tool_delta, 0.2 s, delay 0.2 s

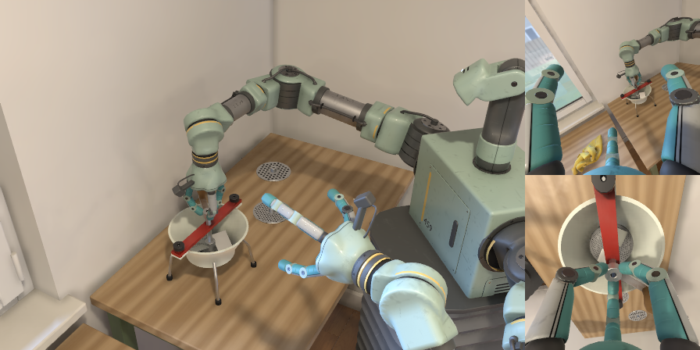R -142 846 1093, -3 100 3, -37 -4 93, 19, tips 0 -16 145, 15 10 146, -15 10 145. L 51 574 713, -61 7 79, 77 -17 61, 142, tips 0 82 147, 71 -41 147, -71 -41 147. Base. Camera 1050, -1 56 83, 100 1 0

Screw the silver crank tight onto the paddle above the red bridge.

R501501504499496613485t500522487i469482476m531484477 L500500500 B500500500
